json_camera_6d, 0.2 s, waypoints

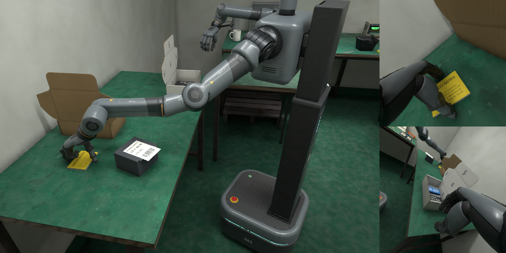R 124 -487 1658, -9 90 42, -67 26 -70, 31, tips 17 23 123, 26 70 125, 6 71 125, -15 71 121. L -419 121 1028, 1 84 54, 98 9 -15, 89, tips 16 6 124, 28 -99 125, 6 -100 125, -13 -40 66. Base. Camera 662, -2 -84 -54
{"right": {"position": [0.124, -0.487, 1.658], "rotation": [0.738, 0.346, -0.580, -0.669, 0.258, -0.697], "gripper": 0.031, "thumb": [0.017, 0.023, 0.123], "index": [0.026, 0.070, 0.125], "middle": [0.006, 0.071, 0.125], "ring": [-0.015, 0.071, 0.121]}, "left": {"position": [-0.419, 0.121, 1.028], "rotation": [0.175, -0.534, 0.828, 0.985, 0.089, -0.150], "gripper": 0.089, "thumb": [0.016, 0.006, 0.124], "index": [0.028, -0.099, 0.125], "middle": [0.006, -0.100, 0.125], "ring": [-0.013, -0.040, 0.066]}, "base": [0.000, 0.000, 0.000]}

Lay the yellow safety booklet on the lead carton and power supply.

{"right": {"position": [0.124, -0.487, 1.659], "rotation": [0.728, 0.355, -0.586, -0.679, 0.255, -0.689], "gripper": 0.031, "thumb": [0.017, 0.023, 0.123], "index": [0.026, 0.070, 0.125], "middle": [0.006, 0.070, 0.125], "ring": [-0.015, 0.071, 0.121]}, "left": {"position": [-0.419, 0.126, 1.031], "rotation": [0.182, -0.531, 0.827, 0.983, 0.095, -0.156], "gripper": 0.089, "thumb": [0.017, 0.006, 0.124], "index": [0.028, -0.099, 0.125], "middle": [0.006, -0.100, 0.124], "ring": [-0.013, -0.040, 0.066]}, "base": [0.000, 0.000, 0.000]}
